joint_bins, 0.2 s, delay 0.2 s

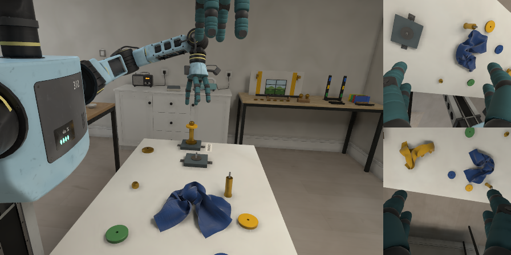R joints 156 21 -120 77 148 -106 -43, 396 -111 502, 0 0 -100, 0 100 0, 112, tips 19 -66 131, 19 66 131, -19 66 131, -19 -66 131. L joints 126 79 -108 99 -64 100 -53, 422 358 298, -1 -30 -95, 22 -93 29, 112, tips 19 66 131, 19 -66 131, -19 -66 131, -19 66 131. Torso joints 691. Base. Camera 331 -474 475, 8 94 -32, 100 -8 3

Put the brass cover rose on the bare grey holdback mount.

128 128 128 127 128 128 128 255 128 128 128 128 128 128 128 128 128 128 128 128 95 166 153 138 106 128 127 255 128 128 128 128 128 128 128 128 128 128 128 128 128 128 128 128
